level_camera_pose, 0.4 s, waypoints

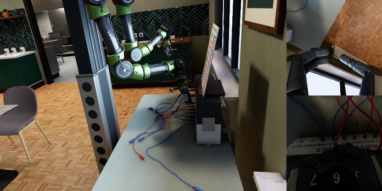R 212 530 1144, 25 97 -1, 16 -3 99, 5, tips 0 -11 128, 12 9 130, -12 12 130. L 177 359 1755, 15 99 2, -27 2 96, 24, tips 0 21 130, 12 -20 130, -12 -20 130. Base. Camera 679, -4 36 93, 99 11 0
R553633536525597499516497599005t500500500i500500500m500500500 L544590689515599502473502596024t500500500i500500500m500500500 B500500500

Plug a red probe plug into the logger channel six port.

R556632535525597499516497599000t500514491i500490494m500489494 Li500501500
